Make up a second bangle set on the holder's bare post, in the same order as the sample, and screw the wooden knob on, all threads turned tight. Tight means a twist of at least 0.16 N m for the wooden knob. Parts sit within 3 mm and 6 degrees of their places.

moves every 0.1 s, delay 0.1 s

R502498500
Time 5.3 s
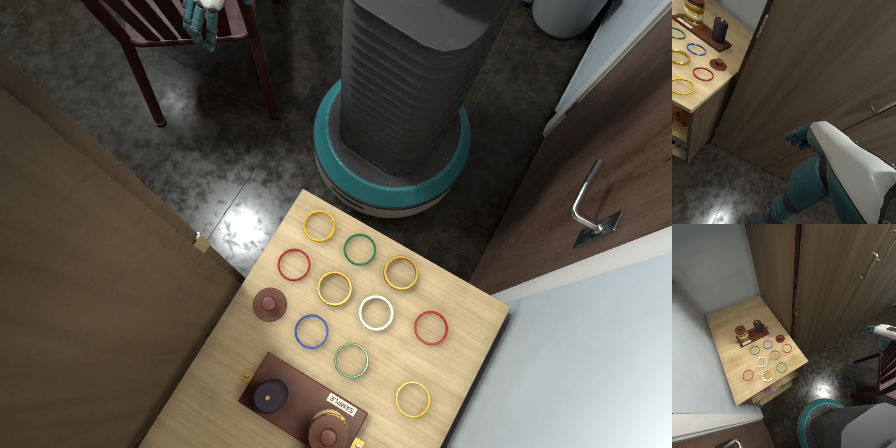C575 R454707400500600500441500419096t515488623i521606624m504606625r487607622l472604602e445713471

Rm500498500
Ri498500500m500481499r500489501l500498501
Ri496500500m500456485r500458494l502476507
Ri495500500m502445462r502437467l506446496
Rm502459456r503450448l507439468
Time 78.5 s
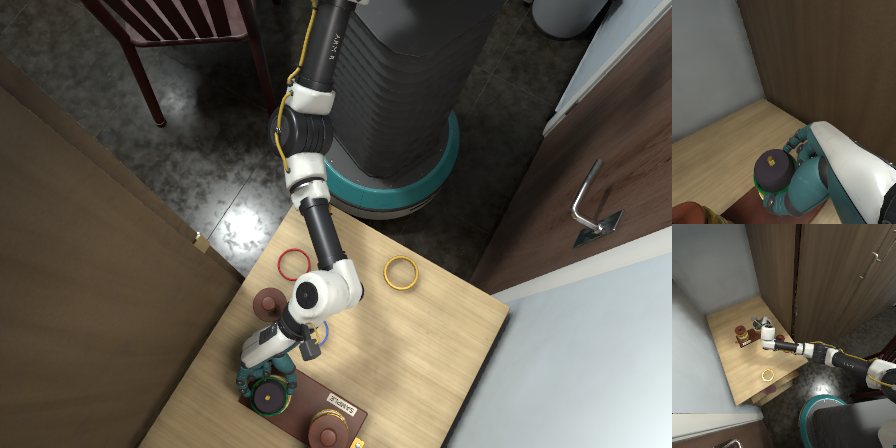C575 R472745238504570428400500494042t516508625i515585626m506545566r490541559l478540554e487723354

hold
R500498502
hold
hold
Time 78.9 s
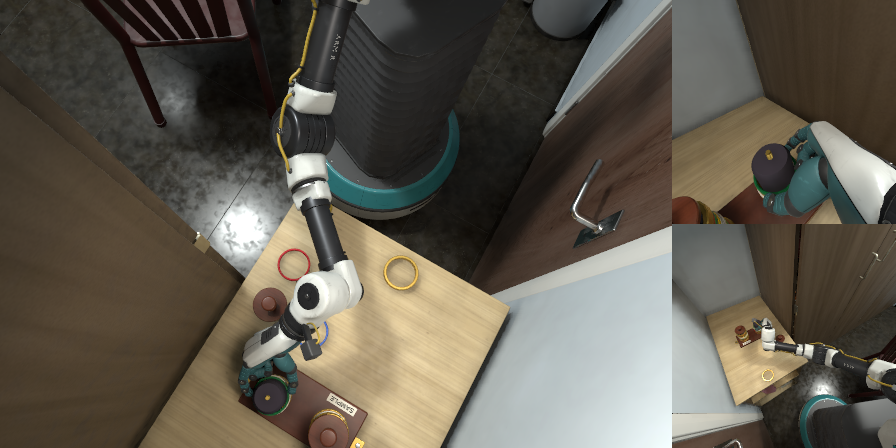C575 R472748238504570428400500494042t516508625i515585626m506545566r490541559l478540554e488724354

Rt500503500i500497500
Rt500499500i500499500
Rt500498500i500502500
Rt500496500i500505500
Rt500492500i500510500m500500502r500500502l500500501
R500498501t500494500m500499505l501499503
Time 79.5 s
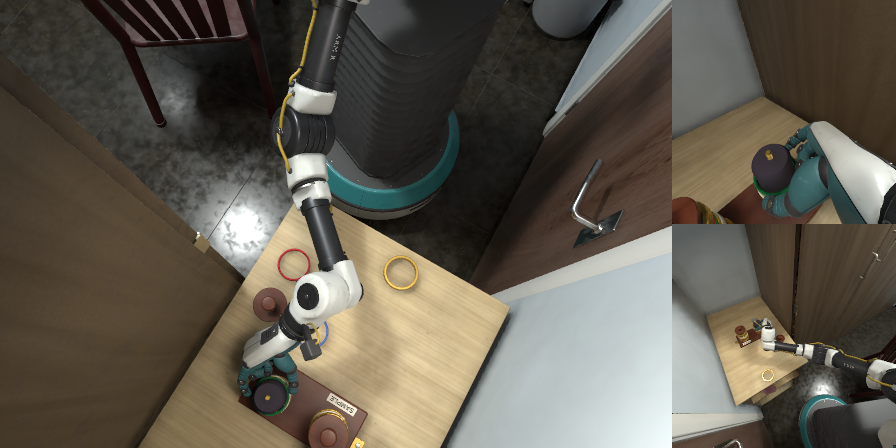C575 R472748238504570428400500494047t515504625i515588626m506545566r490541559l478540554e488724354

Rm500500505l501498503
Rm500499505r500500502l501499503
R500496506r500500502l500500502
R499493515m500500503r500500502l500500502
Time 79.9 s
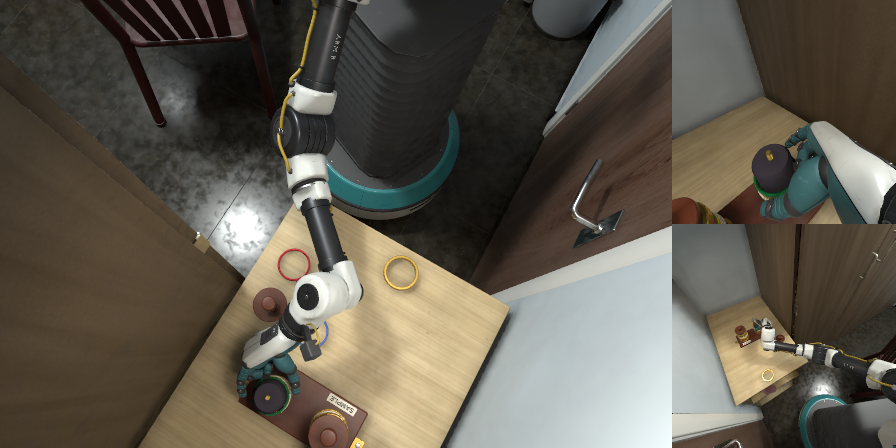C575 R472748238504570428400500494055t515499625i515595626m506544572r490541562l479539557e488724354

R500492527r500500502l500500502
R502495538500501500500r500500502
R505500547500502500500
R507505552501503500500r500499501
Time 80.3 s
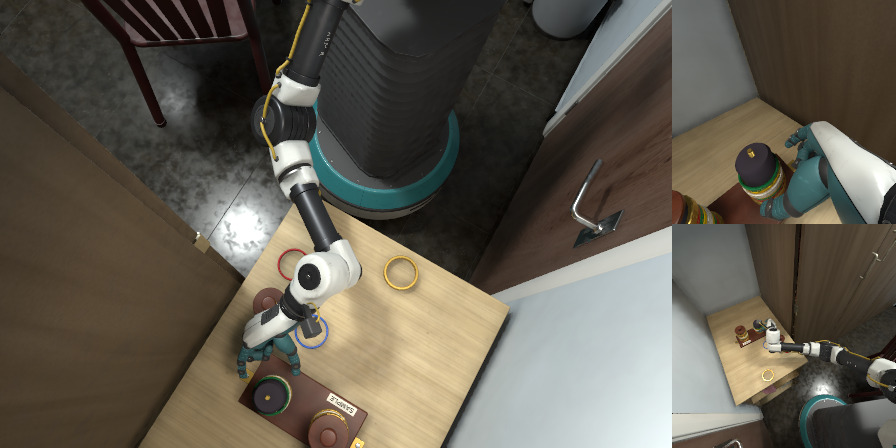C575 R472746248503569428400500495055t515499625i515595626m506544574r490541565l478539559e479726360

R508508554501504500500
R509510554502504500500
R509511553502504500500
R509510553502503500500
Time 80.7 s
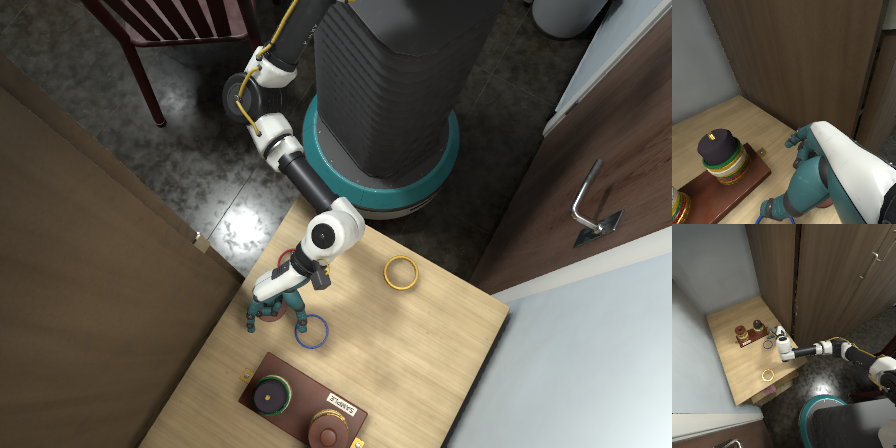C575 R475750269500570429400500500055t515499625i515595626m506544574r490540566l478539559e465726372

R509511554501503500500
R509511554501504500500
R508511551501504500500
R508511547501504499500
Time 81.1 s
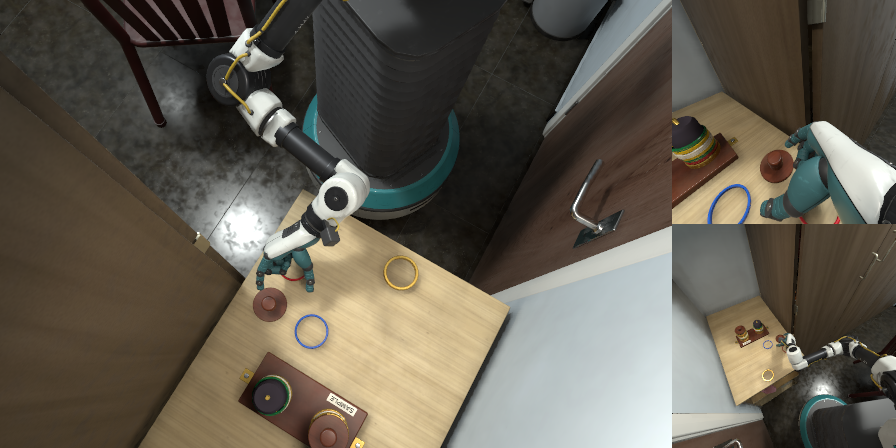C575 R478754289497571430400500504055t515499625i515595626m506544574r490540566l478539559e457725383

R507513537
R505515525501501500500
R503512512
R502506504
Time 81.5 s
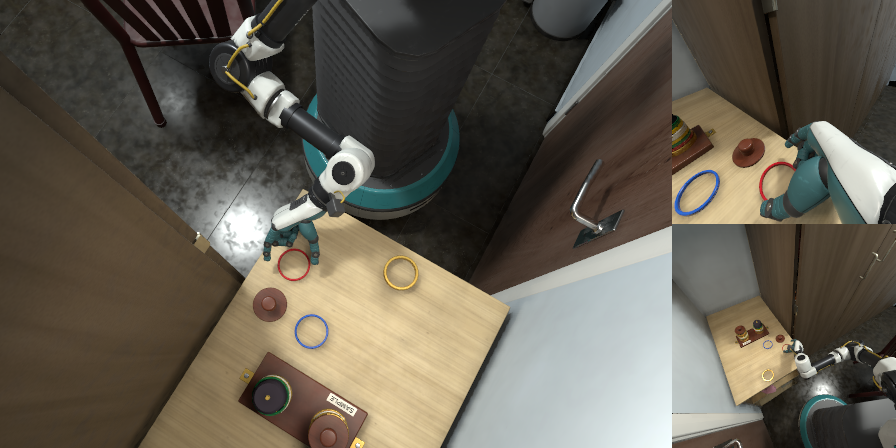C575 R480759302495572430400500507055t515499625i515595626m506544574r490540566l478539559e457729393

hold
hold
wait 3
R502499500
hold
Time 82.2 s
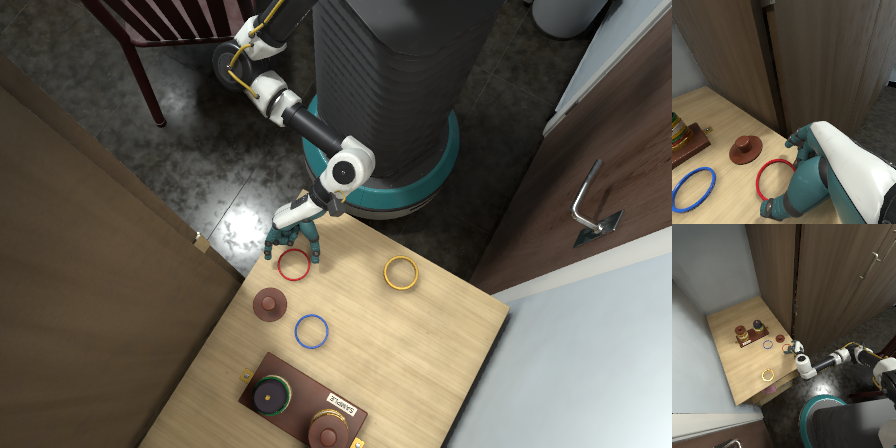C575 R480761302495572431400500507055t515499625i515595626m506544574r490540566l478539559e458731395

R502499500
hold
hold
R502507500500501500500t499503500i500496500
R502514500
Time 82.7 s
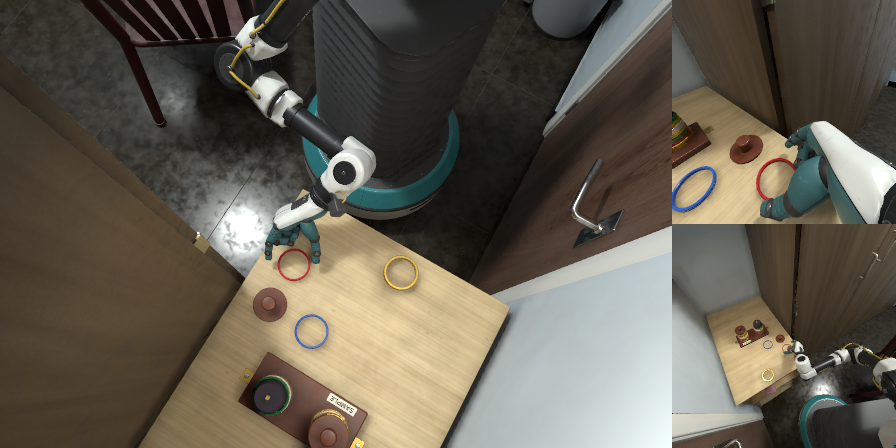C575 R481761302495572431400500507055t515499625i515595626m506544574r490540566l478539559e459731395

R502515500t499500500i501500500
R501509500t500505500i500495500m500500498r500500499l501500499
R501505500t500501500i500499500m500499500r500500501l501500500
Rt501502500i500496500m500500499r500500499
